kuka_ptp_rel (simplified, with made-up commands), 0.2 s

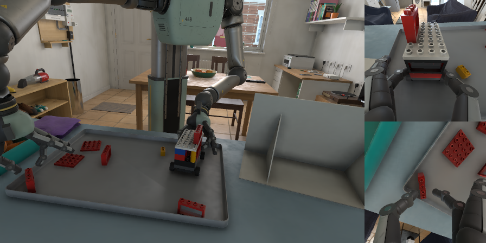R joints 82 75 -118 54 -60 26 -19, 381 -698 74, -1 13 -99, -4 99 13, 30, tips 0 -24 145, 23 100 132, 0 23 147, -23 103 129. L joints 16 9 -76 88 19 -27 107, 452 -222 48, 62 -65 -43, -74 -67 -7, 58, tips 0 40 145, 23 -77 145, 0 -36 147, -23 -78 145. Torso joints 788. Base. Camera 984 -638 410, -76 52 -38, 54 84 6

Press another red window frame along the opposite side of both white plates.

R: PTP_REL {A1 -0.02, A2 -0.04, A3 -0.01, A4 -0.05, A5 0.01, A6 0.03, A7 0.00}
R: GRIP(29.7)
L: GRIP(43.0)
